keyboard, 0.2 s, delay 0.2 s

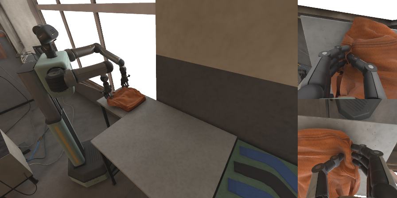R -454 868 1226, 4 100 -4, -86 5 51, 17, tips 0 -18 142, 23 17 145, 0 18 145, -23 19 145. L -304 862 1422, 1 100 0, 80 -1 -60, 1, tips 0 7 143, 23 -4 145, 0 -12 147, -23 -8 145. Base. Camera 924, -2 59 81, 100 4 0

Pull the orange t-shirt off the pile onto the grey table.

R> x17 thumb 0 2 0 index 0 -2 0 middle 0 -1 0 ring 0 -2 0 L> x1
